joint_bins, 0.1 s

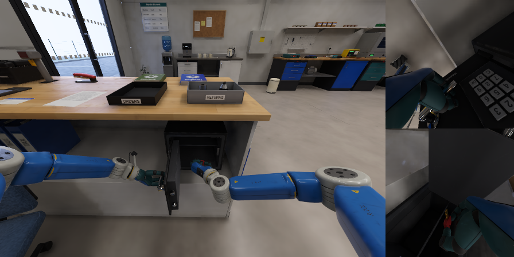R joints 61 48 -86 113 -20 -57 23, 620 -48 611, 92 -26 -30, 27 96 0, 11, tips 17 28 107, 18 64 108, 6 45 66. L joints 76 64 -112 90 0 35 -112, 561 137 563, 15 -99 0, 6 1 100, 8, tips 15 -36 125, 21 -60 126, 4 -58 125. Torso joints 298. Base. Head 0 32. Camera 144 1 1110, 85 0 -53, 0 -100 0

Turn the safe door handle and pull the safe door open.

128 127 128 127 128 128 128 0 128 128 128 128 128 128 128 128 128 128 128 128 128 128 128 128 0 128 128 128 128 128 128 128 128 128 128 128 128 128 128 128
